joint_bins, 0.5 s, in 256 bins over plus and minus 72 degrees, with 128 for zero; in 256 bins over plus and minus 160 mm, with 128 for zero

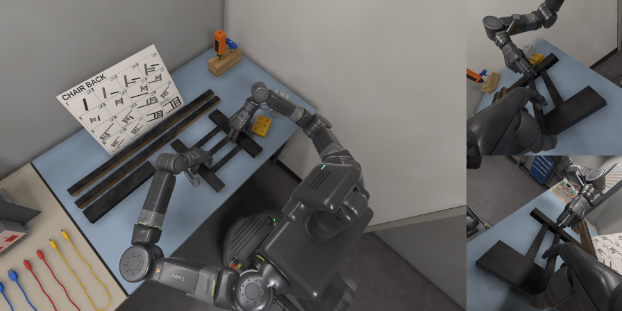R joints 56 44 -34 96 92 -91 -50, 480 -204 43, 0 2 -100, 3 100 2, 76, tips 15 1 125, 24 93 126, 7 92 125, -10 40 66, -22 39 59. L joints 81 34 -73 96 97 -65 -34, 480 30 45, 0 -3 -100, -1 100 -3, 60, tips 15 -9 124, 24 -84 125, 6 -84 125, -10 -41 66, -22 -39 59. Torso joints 202. Base. Camera 175 234 930, 25 -35 -90, -71 -70 7

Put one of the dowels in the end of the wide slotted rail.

131 128 129 128 130 125 130 202 128 128 128 128 128 128 128 127 128 128 128 128 128 128 128 130 128 130 128 129 125 130 161 128 128 128 128 128 128 128 128 128 128 128 128 128 128 128 128 128 128 128
